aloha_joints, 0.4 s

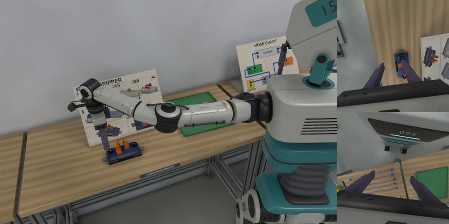R joints 134 18 -85 100 -45 99 -92, 290 -22 320, 0 0 -100, 0 100 0, 128. L joints 71 115 -66 49 -88 101 48, 56 803 150, 1 -1 -100, 93 38 1, 62. Torso joints 334. Base. Camera -736 478 868, 81 5 -59, 3 -100 -5
[1.245, 2.006, -1.145, 0.851, -1.542, 1.757, 0.836, 0.49, 2.332, 0.306, -1.477, 1.745, -0.790, 1.727, -1.601, 1.00, 0.334, 0.000, 0.000, 0.000]

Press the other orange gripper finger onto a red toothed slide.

[1.241, 1.999, -1.132, 0.759, -1.578, 1.759, 0.746, 0.98, 2.332, 0.306, -1.477, 1.746, -0.789, 1.727, -1.601, 1.00, 0.334, 0.000, 0.000, 0.000]
